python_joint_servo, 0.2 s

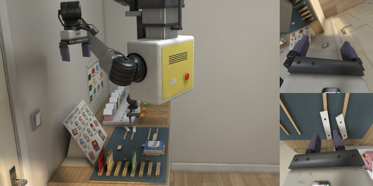R joints 51 47 -86 78 68 -63 87, 493 -352 73, -4 -2 -100, 78 63 -4, 38. L joints 113 -12 46 137 36 101 40, 140 390 671, -3 -2 -100, -1 100 -1, 94. Torso joints 653. Base. Camera -829 1178 855, 61 -74 -27, -78 -63 -3
right.servo_j([0.883, 0.818, -1.497, 1.353, 1.181, -1.102, 1.510])
right.gripper.move(0.038)
left.servo_j([1.971, -0.215, 0.796, 2.395, 0.628, 1.758, 0.702])
left.gripper.move(0.094)
torso.move(0.653)
base.move(0.000, 0.000, 0.000)

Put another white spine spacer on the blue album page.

right.servo_j([0.867, 0.822, -1.492, 1.354, 1.168, -1.058, 1.496])
